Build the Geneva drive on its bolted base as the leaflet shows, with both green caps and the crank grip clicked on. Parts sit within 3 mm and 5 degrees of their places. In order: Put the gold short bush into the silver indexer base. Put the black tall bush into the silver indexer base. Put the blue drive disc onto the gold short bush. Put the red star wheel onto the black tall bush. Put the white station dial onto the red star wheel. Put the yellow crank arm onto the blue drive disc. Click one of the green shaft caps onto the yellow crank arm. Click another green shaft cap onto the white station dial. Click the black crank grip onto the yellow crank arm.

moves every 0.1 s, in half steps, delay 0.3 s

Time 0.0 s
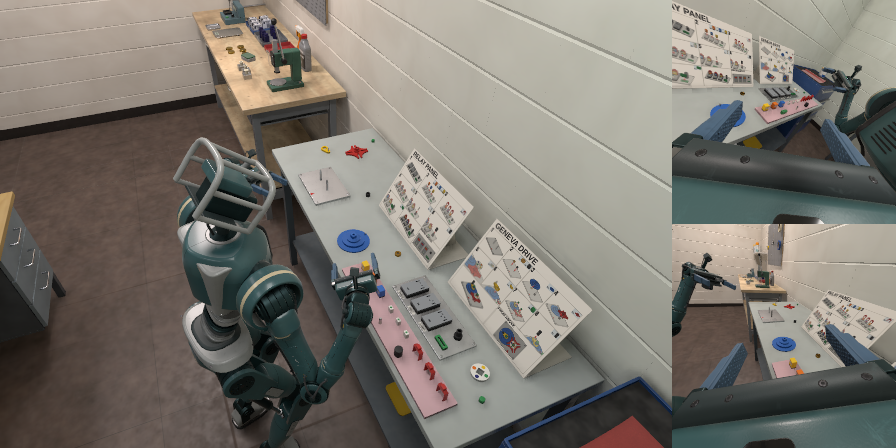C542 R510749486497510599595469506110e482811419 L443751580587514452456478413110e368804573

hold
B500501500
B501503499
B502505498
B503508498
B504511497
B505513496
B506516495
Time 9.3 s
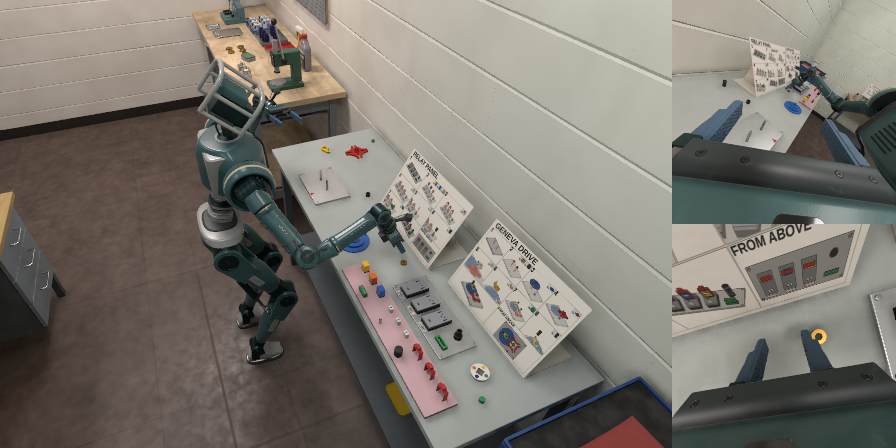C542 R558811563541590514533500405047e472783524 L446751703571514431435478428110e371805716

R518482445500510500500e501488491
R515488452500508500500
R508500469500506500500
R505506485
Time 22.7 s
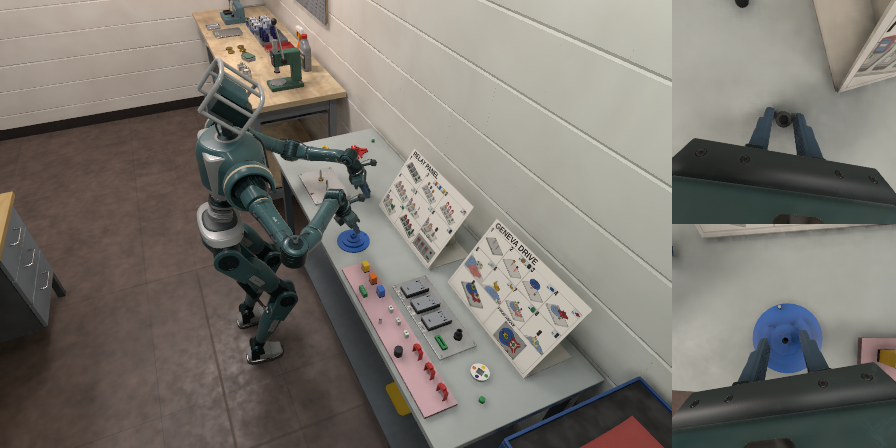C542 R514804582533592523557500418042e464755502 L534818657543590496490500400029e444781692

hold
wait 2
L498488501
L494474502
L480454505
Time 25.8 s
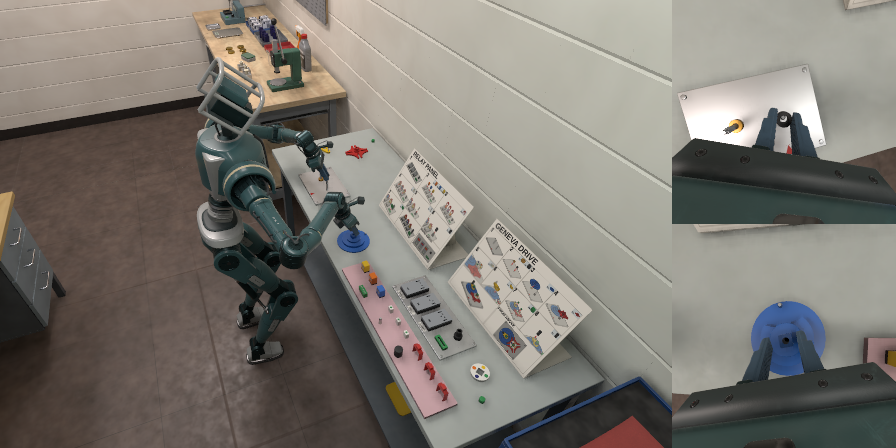C542 R513809582533591523557500418029e463757502 L486801665543590497493500400019e423778724

L500536500
L500544500
L500546500
L499534498
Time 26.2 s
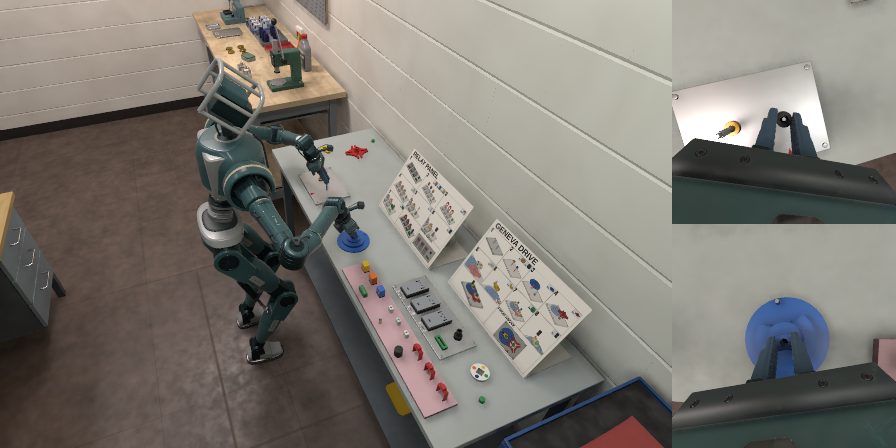C542 R513813582533591523557500418020e463757502 L486806665543590497493500400019e421781724

L500522500
hold
hold
hold
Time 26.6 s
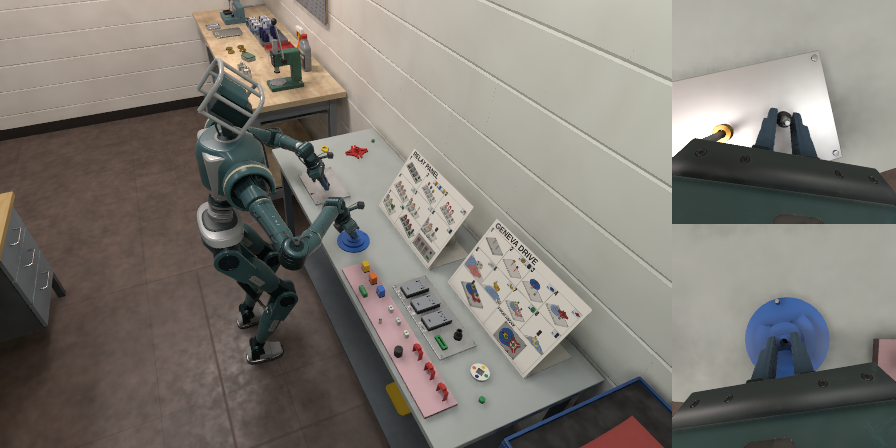C542 R513813582533591523557500418020e463757502 L486815665543590497493500400019e419783724

L500504500500500500514
L500504500500500500510
L500502500
hold
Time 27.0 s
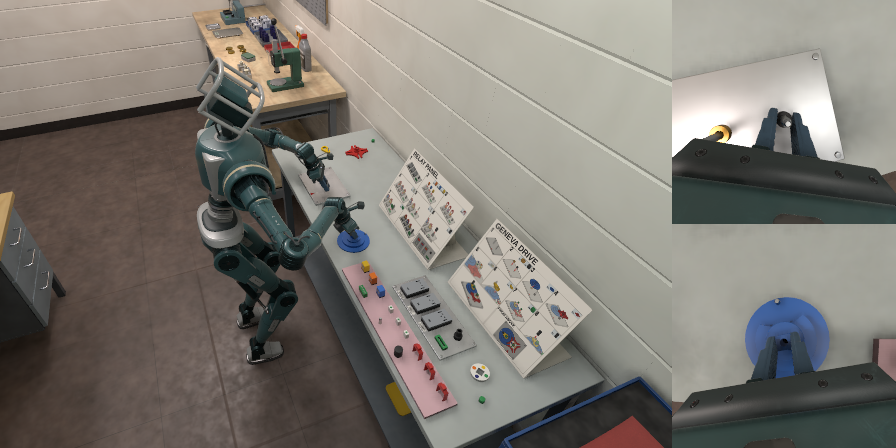C542 R513813582533591523557500418020e463757502 L486815665543590497493500400024e418784724

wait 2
R498496501
R499484503
R495464517500494500500 L500492500
R487444536500486500500 L500480500
R479440561500478500500 L501460504500500500513
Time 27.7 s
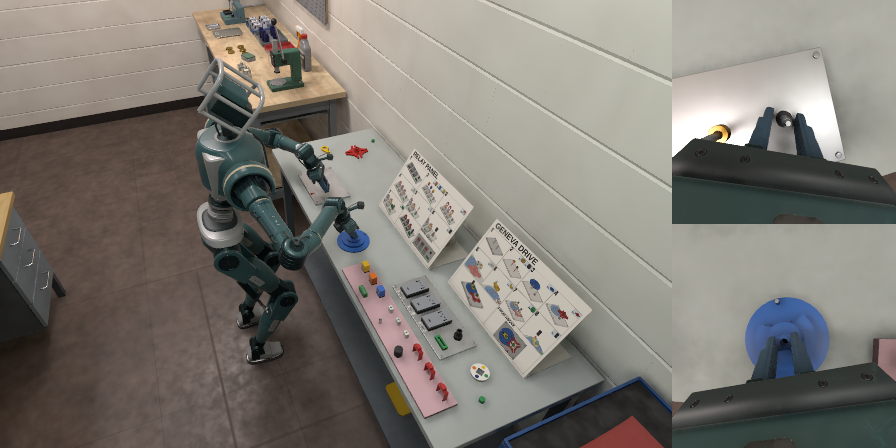C542 R513812582533592523557500418020e463757502 L486816665543590497493500400029e418784724

R472454582500470500500 L506434511500496500500
R467468597500464500500 L513424529500488500500
R464478602500462500500 L524430555500480500500
R463482600500462500500 L533454580500472500500
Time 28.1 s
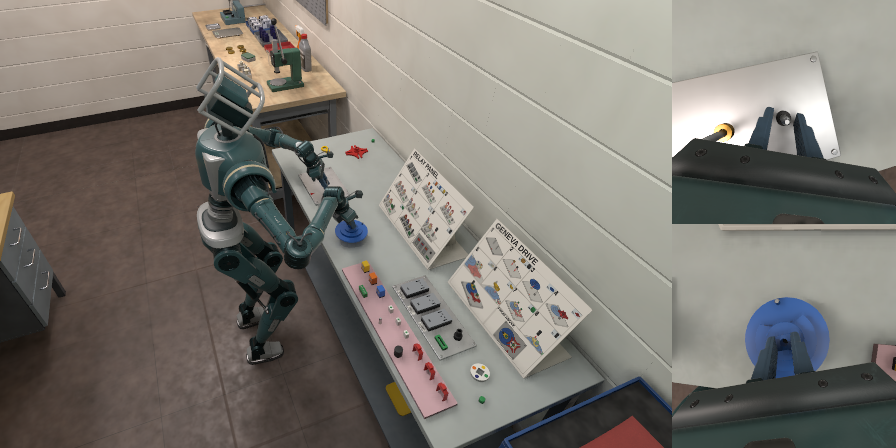C542 R509800595529592528569500428020e471762509 L487807666543590498495500400039e421780725

R465482599502464499500 L537480593500466500500
R463482600502464499500 L541500596500462500500
R465482598500462500500 L541508596500462500500
R463482598500462500500 L539508597502462499500
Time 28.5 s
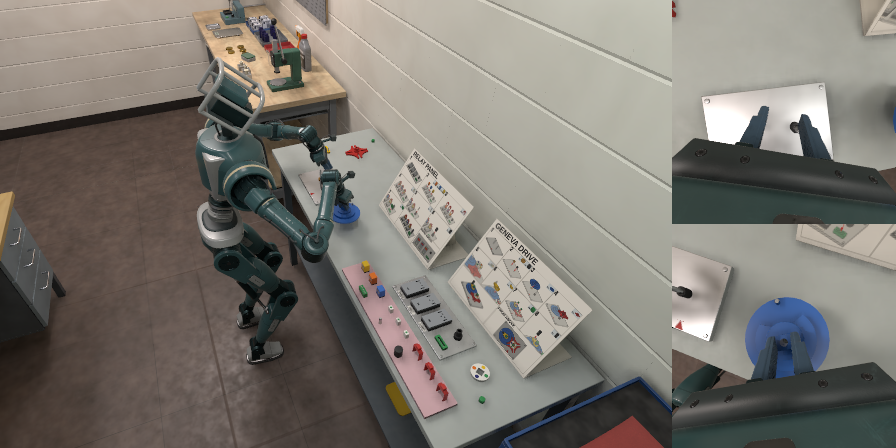C542 R502797614521592534585500448020e482770527 L492796679543590505511500401042e422774728

R463482600502462499500 L539508599502462499500
R463484598502464499500 L539510599502462499500
R464482596502464499500 L539510597502464499500
R462482596502462499500 L538508595500464500500
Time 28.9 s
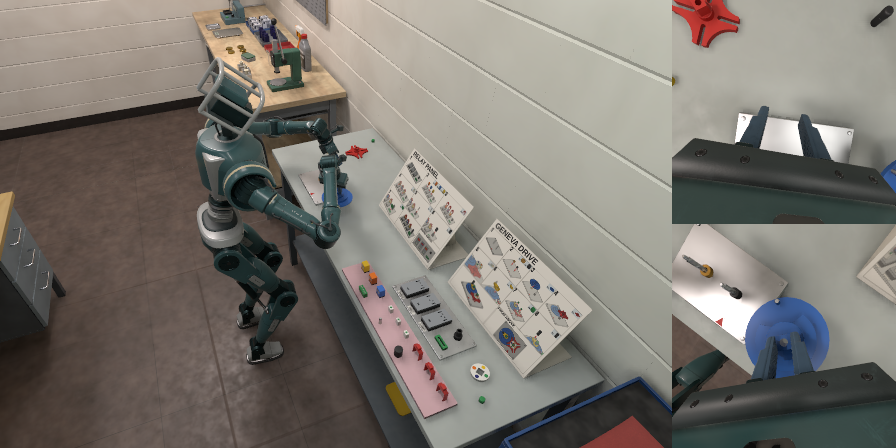C542 R495793636510592539596500474020e491772548 L501797700540590517539500408042e421772730

R462482596500462500500 L538508595502464499500
R465482598500464500500 L538510595501462497500
R464484596502464499500 L538510595501462497500
R465494591502466499500 L537510591502464499500
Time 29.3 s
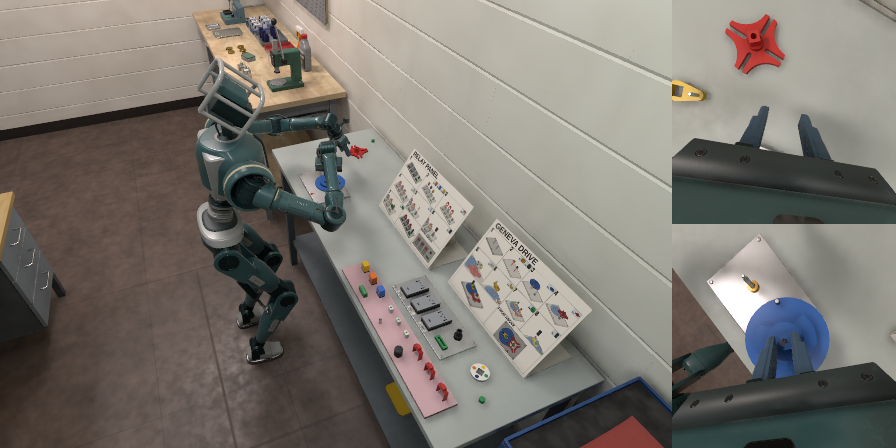C542 R487790657499591540600500502020e494769570 L510799721533591527563500423042e424769729

R468506584502468499500 L534510583502468499500
R478516563502476499500 L527512565502476499500
R489522534502488499500 L519514540502484499500
R497522510500496500500 L511514519502492499500
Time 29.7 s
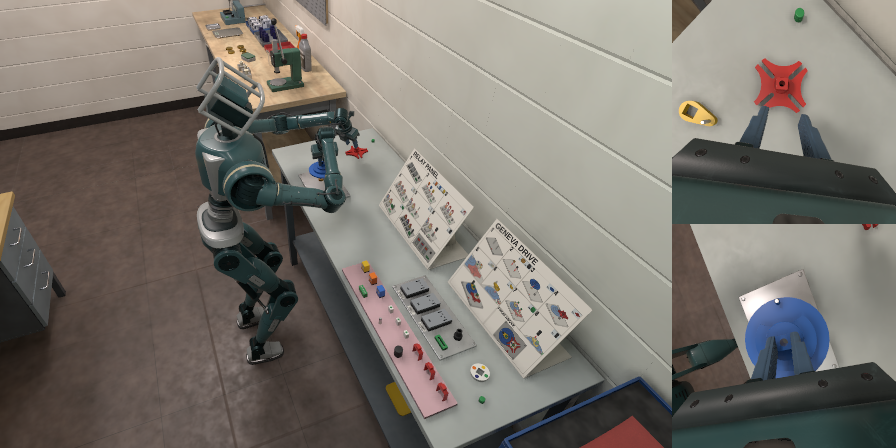C542 R479788678488592539596500529020e491765590 L518802742524590535582500443042e432764724

R500518500 L505512507
R500510500 L500508500
L499506498
R502502499
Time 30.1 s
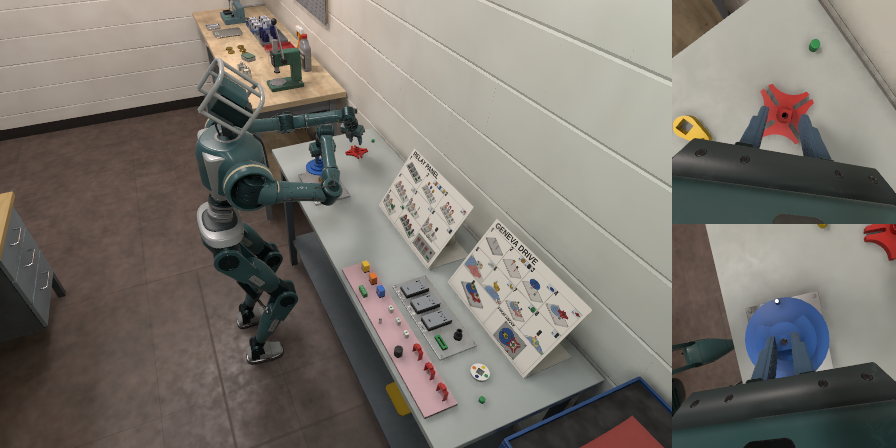C542 R477792685485592537593500537020e489766593 L522805750520590538588500452042e436762721

hold
hold
L500500500
hold
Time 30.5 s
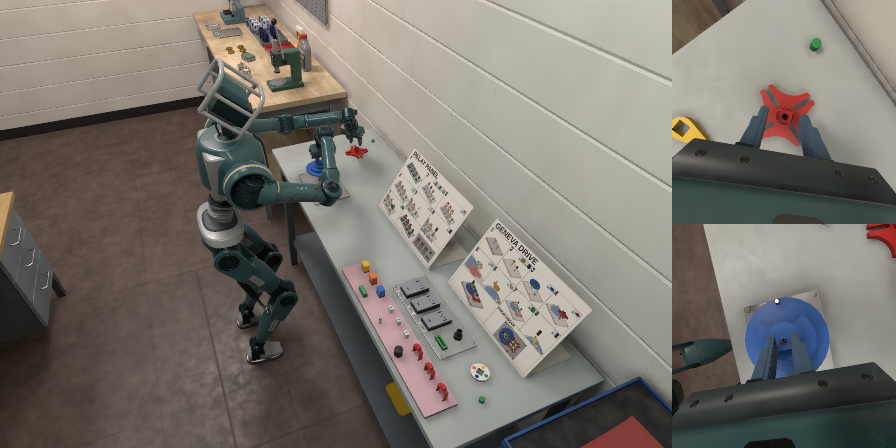C542 R477794685485591537593500537020e489767593 L522806750521590538588500452042e436763721

hold
R497500497504500499500 L504508499
R495502493506500498500 L506516498500500500490
R498508494 L506526498
R499514498 L504532499500500500487
R500516500 L502528499
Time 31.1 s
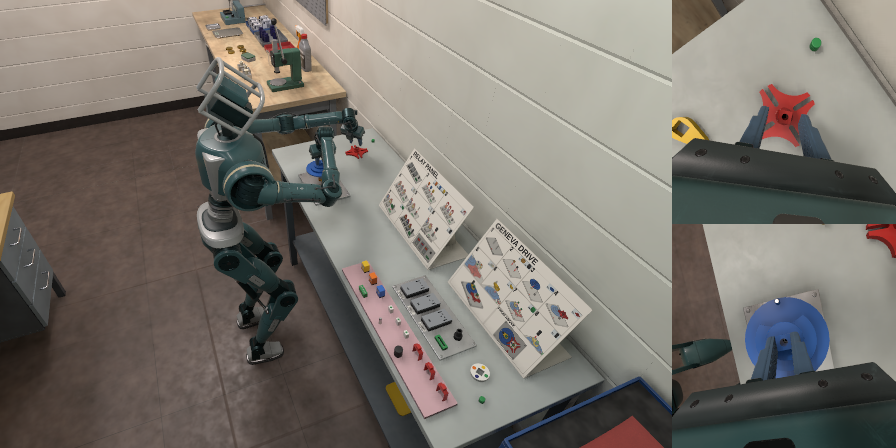C542 R476794685486591539593499537020e490768592 L522807750521590538588500452042e437763720

R500518500 L500518500500500500472
R499524498
R499532498
R497536497
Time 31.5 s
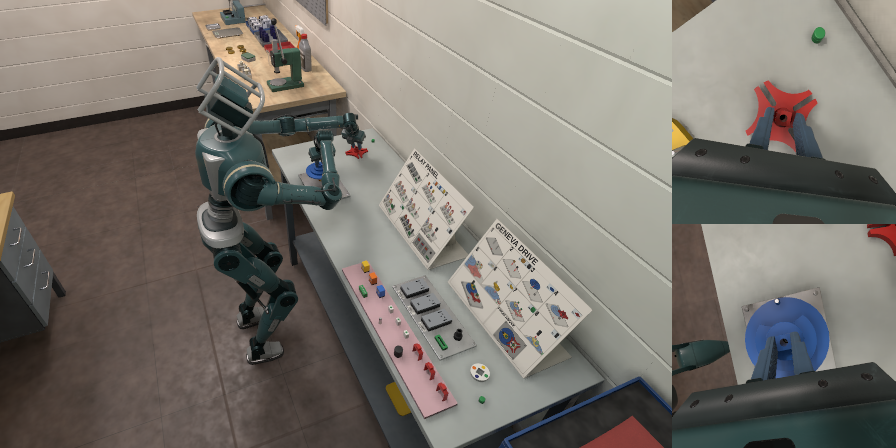C542 R476797684486591540593498537020e489769591 L523813750521590538588500452024e437765719

R497536497
R497530497
R497520497
hold
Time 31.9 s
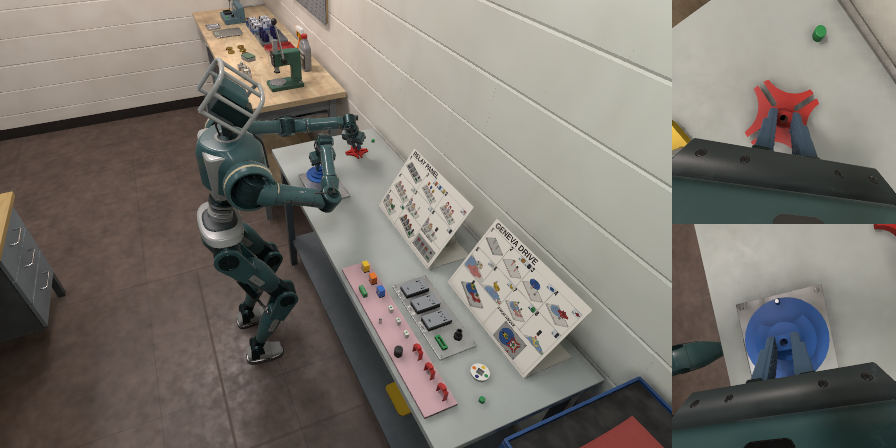C542 R477803684486590541593497537020e488773590 L523813750521590538588500452019e437765719

R496508495
hold
hold
R497506497498498501514
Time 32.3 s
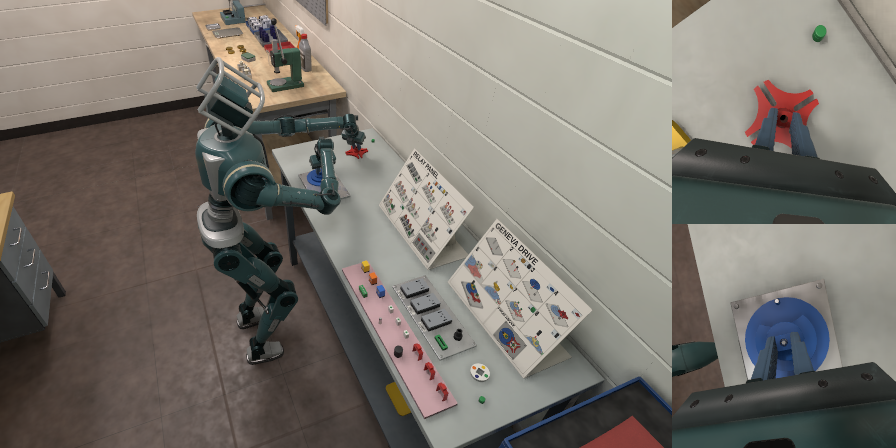C542 R477806685486590541593498537020e488773589 L523813750521590538588500452019e437765719

R497506497498498501508
R497502499500500500500
hold
hold
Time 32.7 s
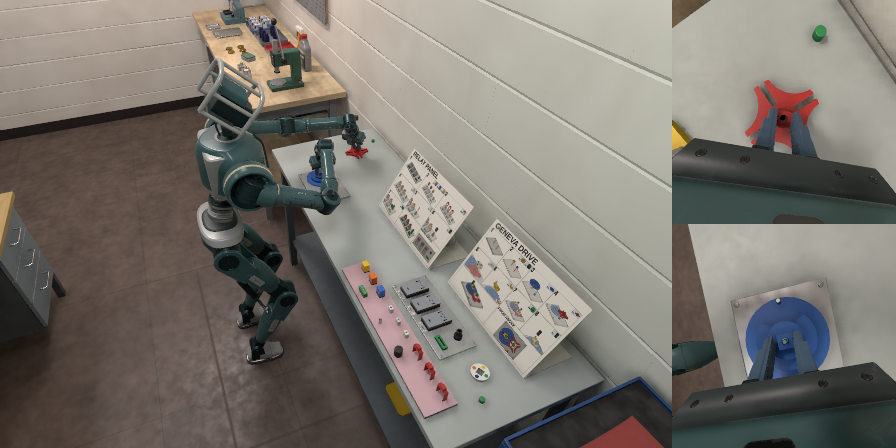C542 R476807684485591540593498537030e488774589 L523813750521590538588500452019e437765718

hold
L500502500
hold
R502492499 L500496500
R503480497500502500500 L499482498
R507466483500508500500 L495462485500504500500
R514456457500520500500 L487444464499510498500
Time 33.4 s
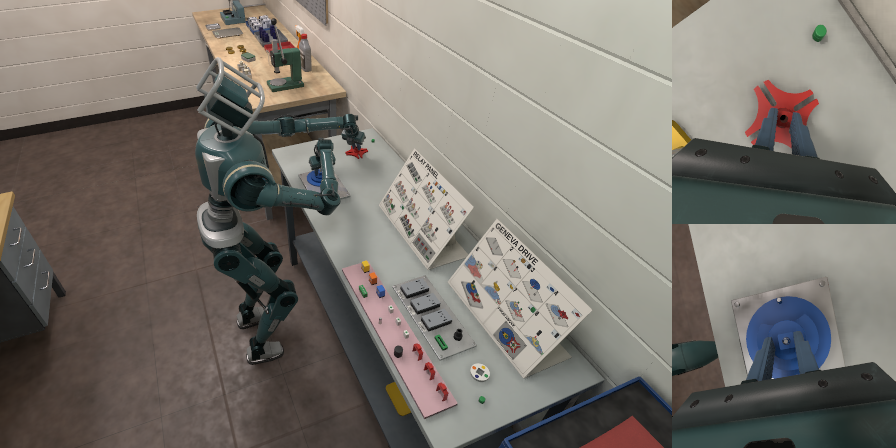C542 R476807684486590540593498537028e488774589 L523813750520590538588500452019e437765719

R523460434500530500500 L475444441499514498500
R528476424500534500500e513508430 L465460419500518500500
R530490417501536502500 L459474404501522502500
R529498415499538503500 L458482400501522502500
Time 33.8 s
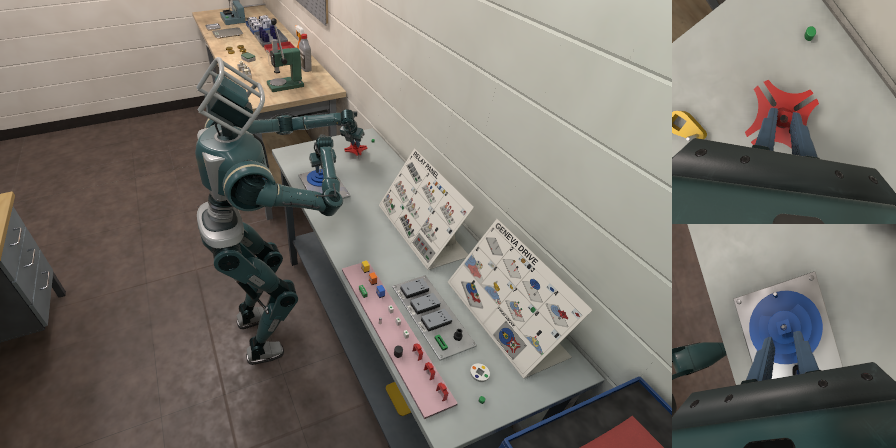C542 R479799675491590542597498524028e491771581 L520803742524590537584499446019e432765724

R531500415498538501500 L457484398500522500500
R532500416500538500500 L457488398498524501500e485502512
R531502415500538500500 L457488398498524501500e493494509
R530500413498538501500 L457488398498522501500e498488507
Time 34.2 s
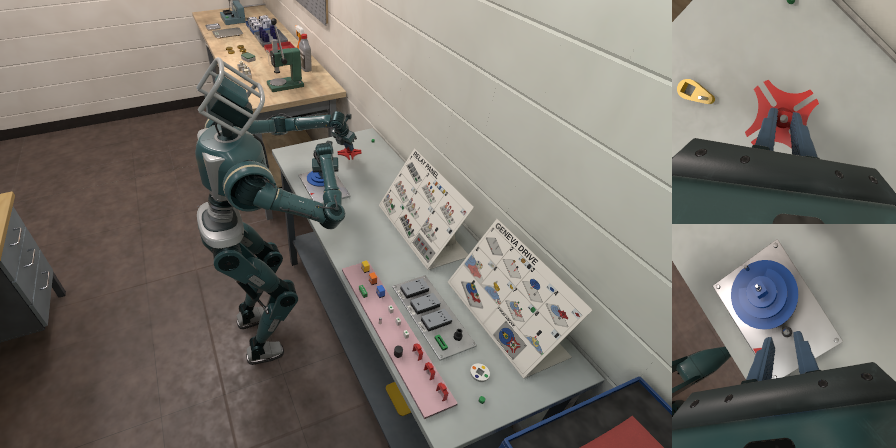C542 R486797657503590543600499496028e492774564 L511798721530590533574500433019e426769728

R530500413498538501500 L457488397498524501500e506486500
R529500415500538500500 L457486398500524500500e514480497
R527502414501538502500 L457488398500524500500e521478493
R524500413499538503500 L459486398498524501500e526470491
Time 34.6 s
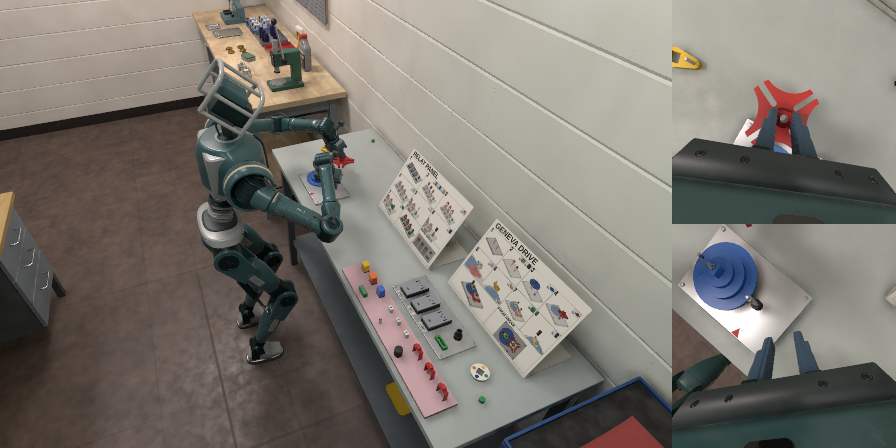C542 R493797638515590540594499467028e489774546 L501796699535590527561500421019e425767729

R522500414498538501500 L461488401498522501500e533458486
R522500412500538500500 L461492408501520502500e537464478
R521500410500538500500 L469498426501516502500e531470480
R519500410498538501500 L481504452498512501500e519480487
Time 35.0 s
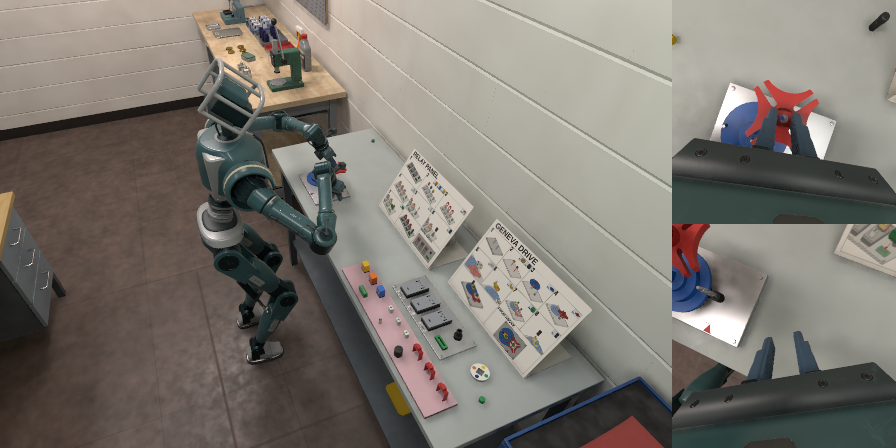C542 R498797619526591534581499441028e483771529 L491793677539590520546500411019e431761727

R517500411498538501500 L491508476
R515500410500538500500 L497510491500502500500
R512500409500538500500 L499510496
R511500407500538500500 L500506500
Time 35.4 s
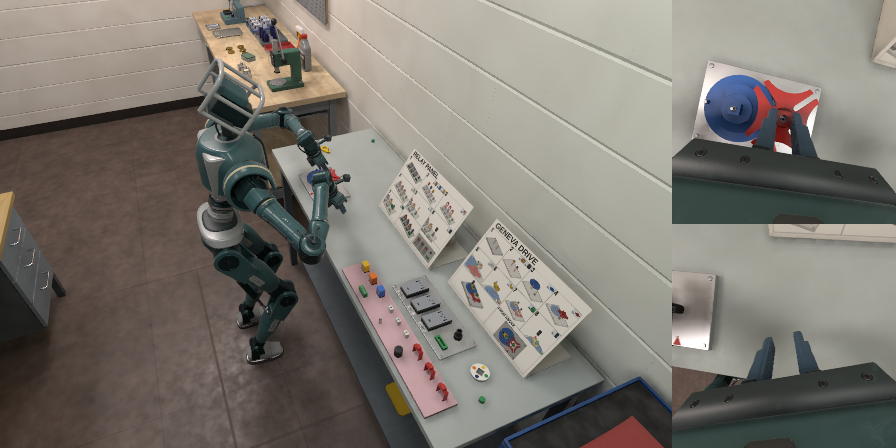C542 R502797596535591524557499418028e474764513 L486794665540590516538500408019e435757724

R509500407500538500500
R507500406500538500500
R505500407500538500500 L500500500
R503498408500538500500
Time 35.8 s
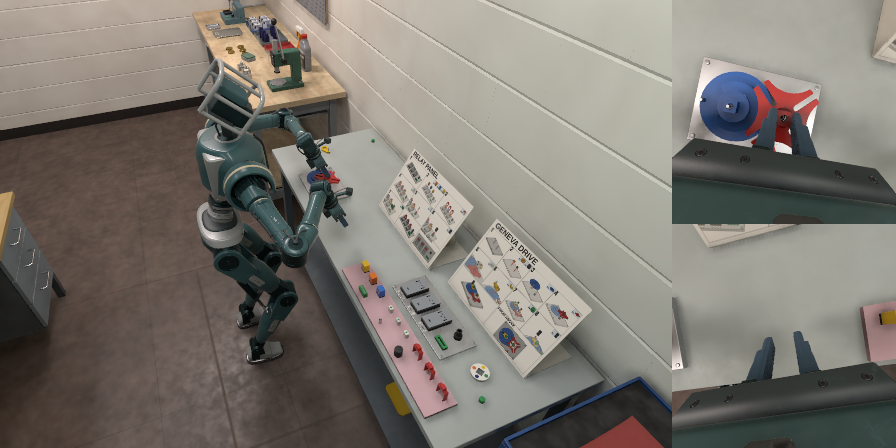C542 R504797579540590514535499406028e461750499 L486795665540590517538500407019e435757724

R501498408501538502500
R501500406501538502500
R502500404500538500500
R500500404500540500500
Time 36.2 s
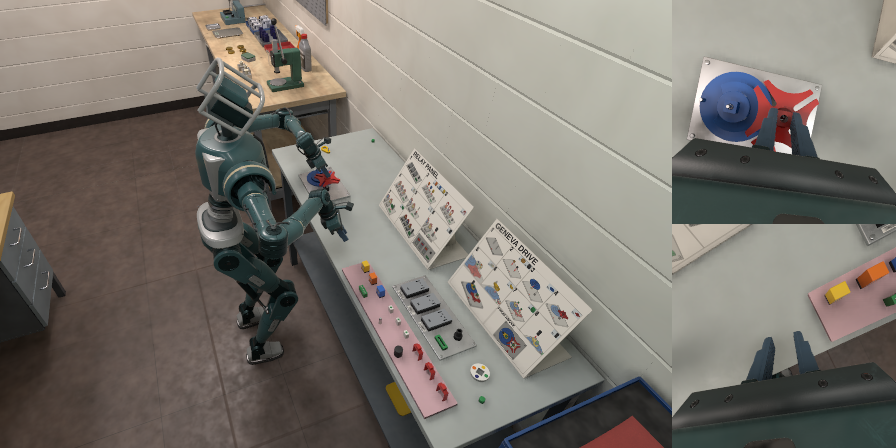C542 R505797558542591503506500400028e446731492 L486796665540590517538500407019e435758724

R499500407500540500500
R499500407500538500500
R499502409500536500500
R500504417498534501500
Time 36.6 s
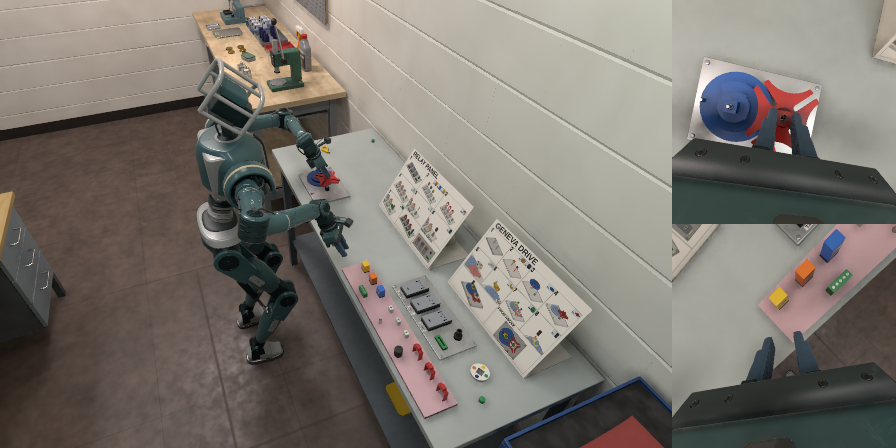C542 R505797538541591490476500403028e435717493 L486796665540590517538500407019e435758724

R500506434498528501500
R497510456500518500500
R498510475500508500500
hold
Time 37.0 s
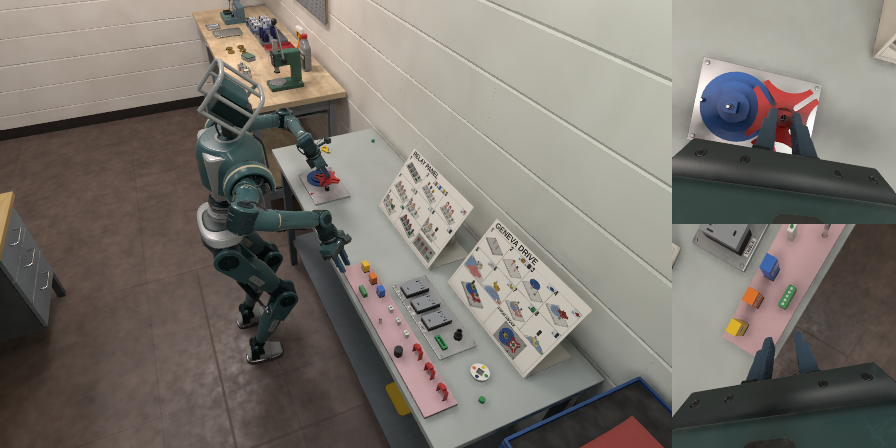C542 R504798519537591480452500412028e429712494 L486796665540590517538500407019e435758724

hold
hold
hold
L499506498
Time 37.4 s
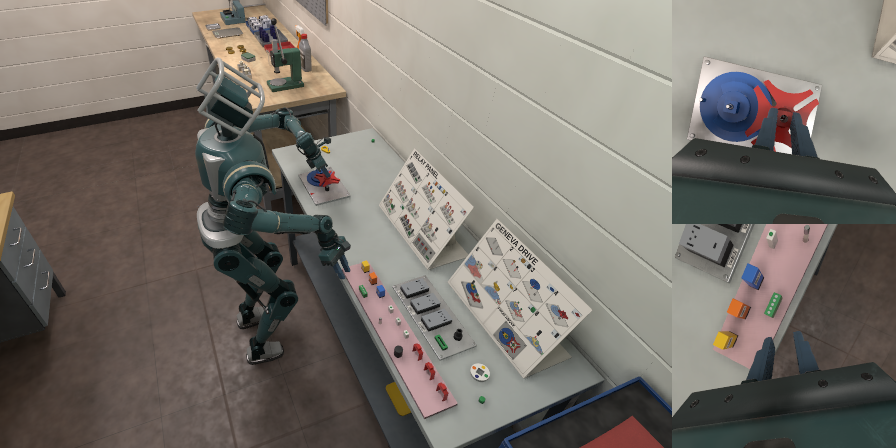C542 R504799517536591479450500414028e429712494 L486796665540590517538500407019e435758724

L499512498
L498514501
L498516501
L500520500
L500522500
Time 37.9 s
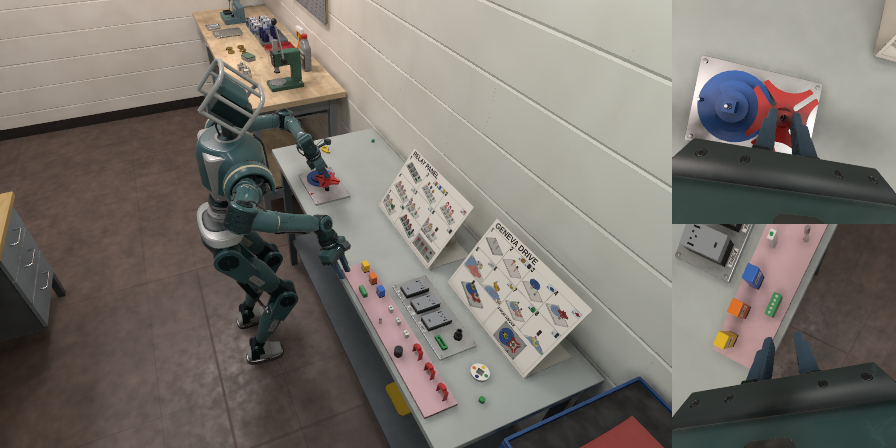C542 R504799517536591479450500413028e429712494 L486798665540590517538500407019e435759724

L500522500
L500522500
L500520500
L500516500
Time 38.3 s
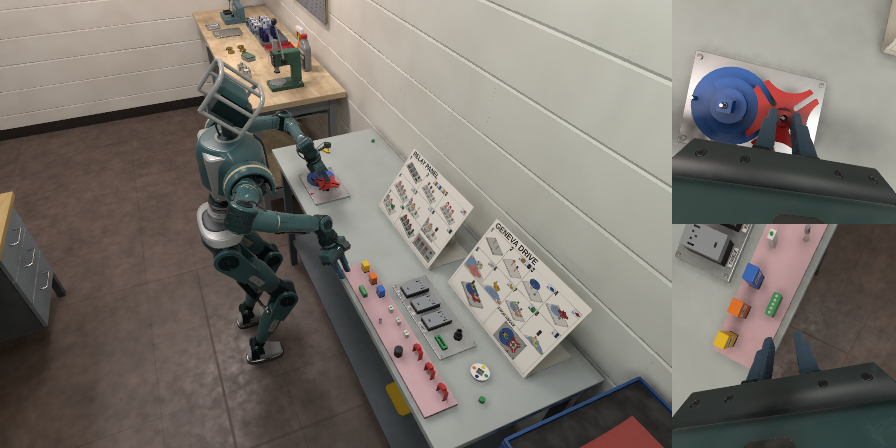C542 R504799517536591479450500413028e429712494 L486802665540590517538500407019e434761724

L500512500
L500510500
L500506500
hold
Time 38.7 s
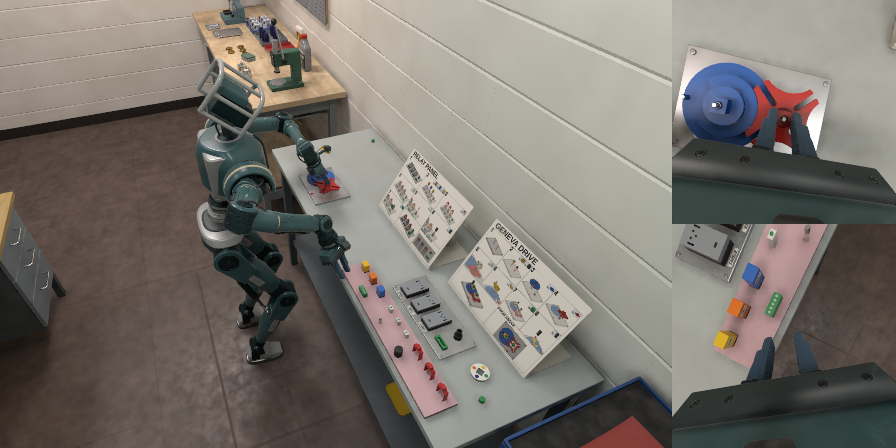C542 R504799517536591479450500413028e429712494 L486806665540590517538500407019e433763724

hold
R496500489500506500540 L500504500501500502515
R491500476500512500540 L500504500501500502509
R486498454500520500540
R477498436499526498540
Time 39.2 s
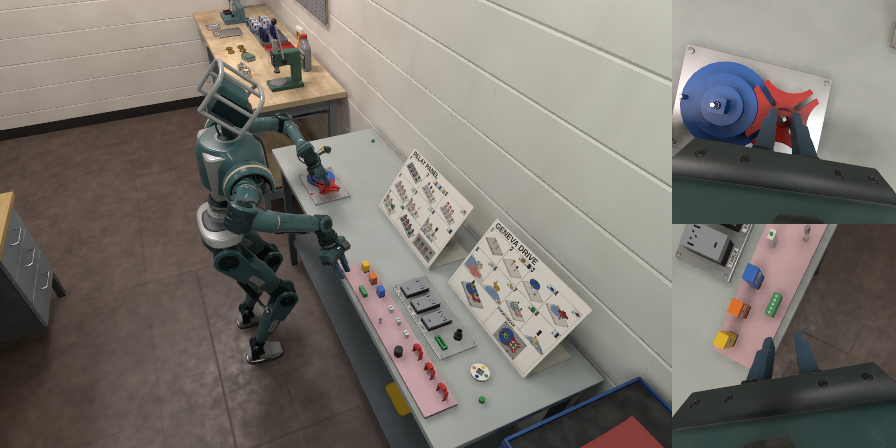C542 R504799517536591479450500414028e428712494 L486807665540590517538500407021e433763724

R471498423499532498534e468486505
R470498415500536500500 L500498500
R468498411500538500500 L498490501
R467498412498538501500 L497480503
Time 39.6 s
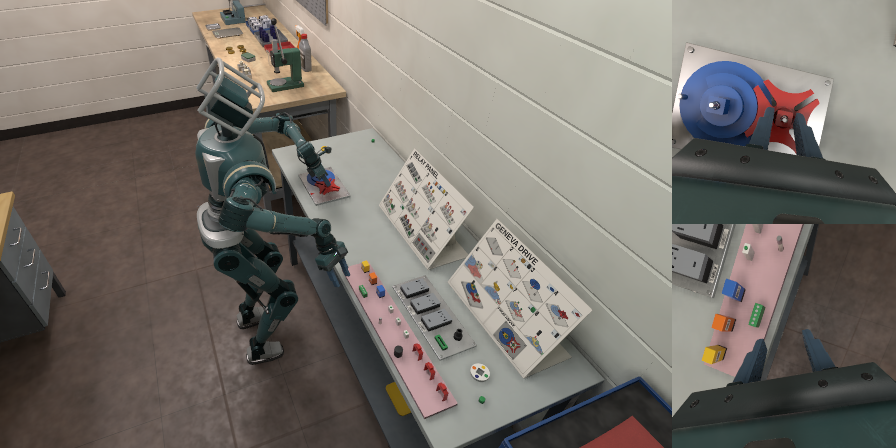C542 R500799505533590473436500423060e423708495 L486807665540590517538501407028e433763724

R467498414498536501500 L491464512500498500500
R467498414498538501500 L482454526500494500500
R467498414498538501500 L466462548498488501500
R466498417500536500500 L453478565498484501500
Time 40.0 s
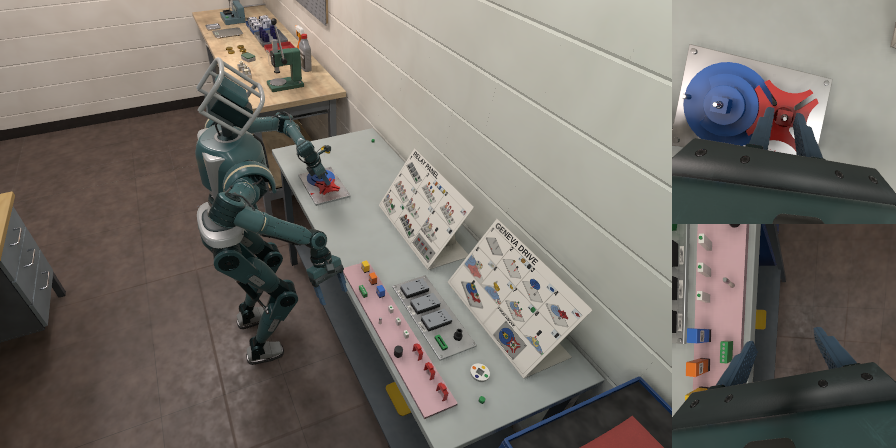C542 R493798487524590464417500445080e418706496 L486804665540590517538501407028e433761725

R466496417499536498500 L453494564498484501500
R465496415497538499500 L457504553501486502500
R467498414498538501500 L473510537501490502500
R468500416498536501500 L488510519500494500500
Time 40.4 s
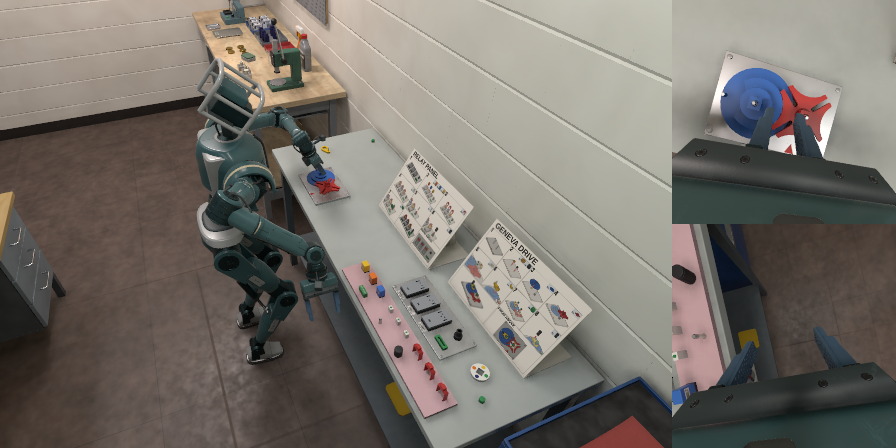C542 R485798468513590459405500470080e417705497 L478797677538590520546500411028e423759734

R465500415498536501500 L494508508
R466498417498538501500
R466498417498538501500
R467498418498536501500e519530487
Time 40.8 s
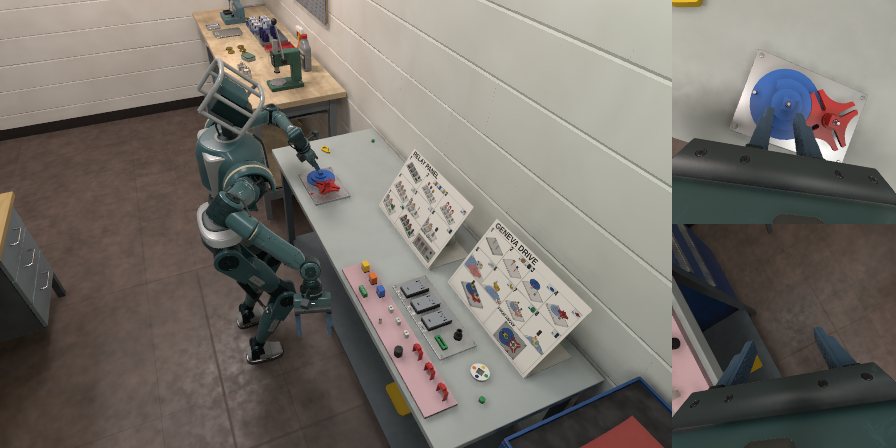C542 R478797449501590456400500498080e419708495 L473799684536591522552500415028e418759737

R466498417500536500500e522538486
R467498418500536500500e531540487
R471500423498534501500e536544487
R474504433496530501500
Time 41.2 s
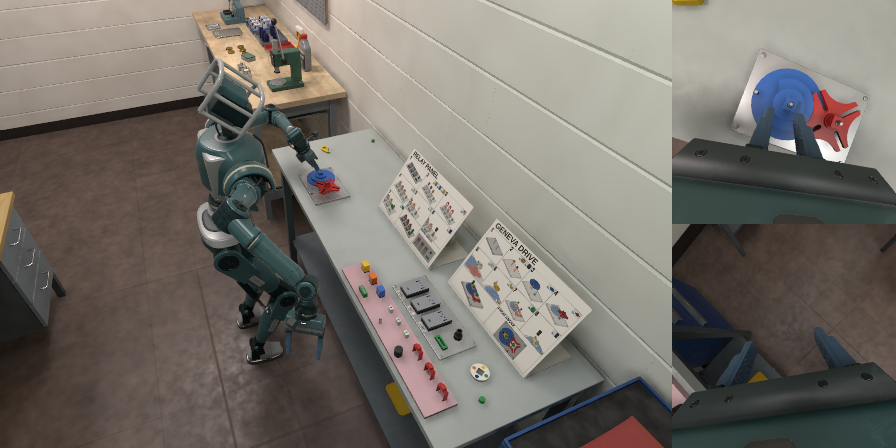C542 R470797431488589457404500527080e423714493 L472799684536591522552500415028e418759737

R481508452498522501500
R488510472498514501500
R495506487
hold
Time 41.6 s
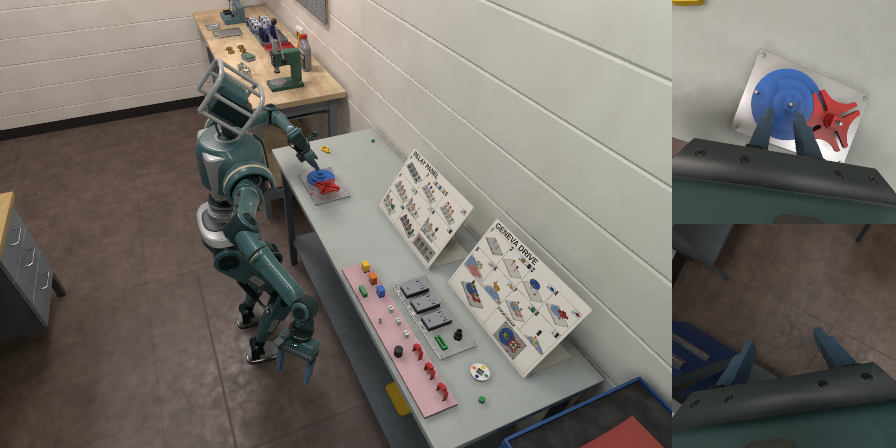C542 R464798415478589461413500549080e431724490 L472799684536591522552500415028e418759737

hold
hold
B500499501
B499496505
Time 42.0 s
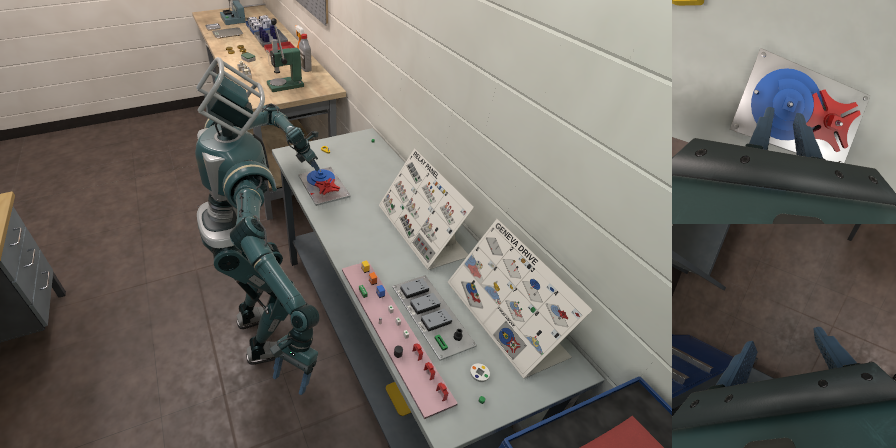C542 R463799413476589461415500553080e433725490 L472799684536591522552500415028e418759737

B498492510
B497488514
B496484519
B495481524
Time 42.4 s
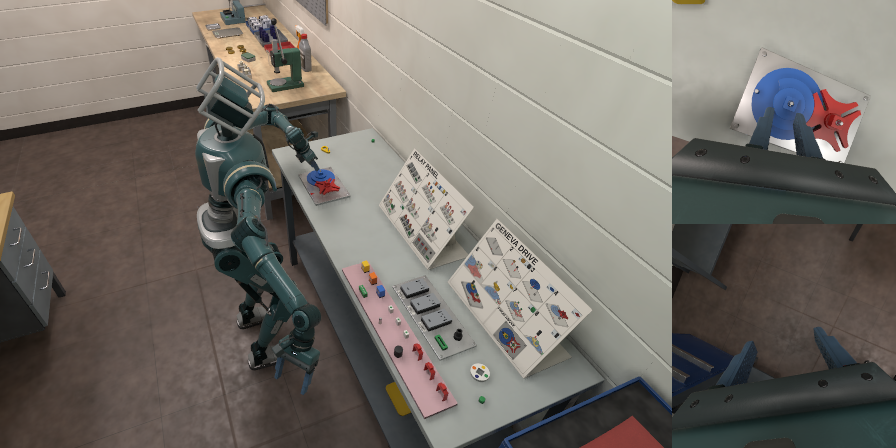C542 R466799412476589461414500551080e435725489 L472799683536591522553500415028e416759736

B494477529
B493474533
B493471536
B492469539
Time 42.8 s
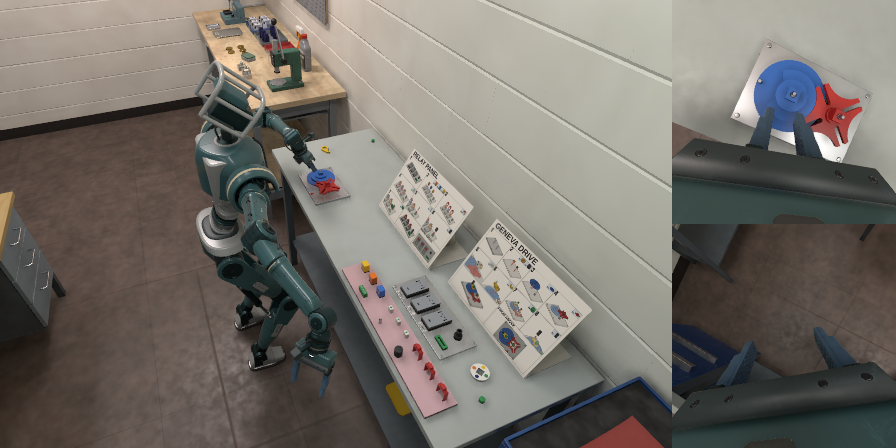C542 R482798410479589459411500545080e445725484 L468799681534591525559500419028e408759729

B492467541
B492465543
B492463545
B491462547
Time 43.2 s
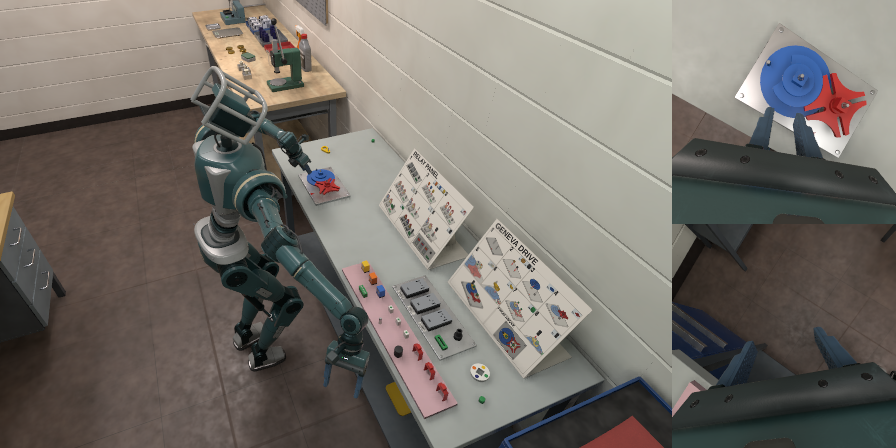C542 R507799408484589457406500534080e462725478 L461799675531591529568500427028e397759717

B491462548
B491462548
B491462547
B491463546
